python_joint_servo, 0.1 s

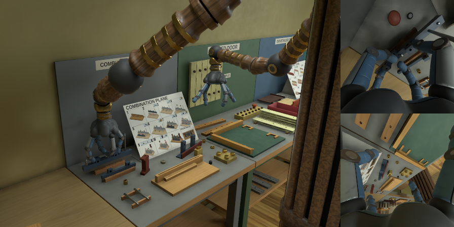R joints 22 39 -27 61 27 -109 -172, 732 -290 212, -23 17 -96, -97 5 24, 128, tips 0 -78 179, 145 0 158, 0 69 179, -142 0 161. L joints 43 50 -87 55 54 -71 114, 745 372 79, 0 1 -100, 13 -99 -1, 109, tips 0 64 179, 13 0 163, 0 -65 179, -13 0 163. Torso joints 641. Base. Camera -447 874 728, 76 -55 -33, -58 -81 1
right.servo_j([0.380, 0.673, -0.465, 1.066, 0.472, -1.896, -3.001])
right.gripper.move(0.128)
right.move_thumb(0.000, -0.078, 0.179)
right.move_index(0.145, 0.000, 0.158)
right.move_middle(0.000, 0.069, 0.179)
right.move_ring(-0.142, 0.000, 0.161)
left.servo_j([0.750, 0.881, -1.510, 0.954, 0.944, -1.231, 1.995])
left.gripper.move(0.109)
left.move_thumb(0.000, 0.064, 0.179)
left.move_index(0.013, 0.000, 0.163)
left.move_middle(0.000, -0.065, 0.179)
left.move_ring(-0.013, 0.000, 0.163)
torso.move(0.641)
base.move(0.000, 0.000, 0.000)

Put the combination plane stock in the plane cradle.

right.servo_j([0.381, 0.671, -0.466, 1.068, 0.471, -1.896, -3.001])
right.gripper.move(0.110)
right.move_thumb(0.000, -0.070, 0.179)
right.move_index(0.146, 0.000, 0.158)
right.move_middle(0.000, 0.057, 0.179)
right.move_ring(-0.146, 0.000, 0.158)
left.servo_j([0.861, 0.901, -1.557, 1.157, 0.935, -1.326, 2.073])
left.gripper.move(0.095)
left.move_thumb(0.000, 0.023, 0.166)
left.move_index(0.016, 0.000, 0.165)
left.move_middle(0.000, -0.009, 0.157)
left.move_ring(-0.016, 0.000, 0.165)
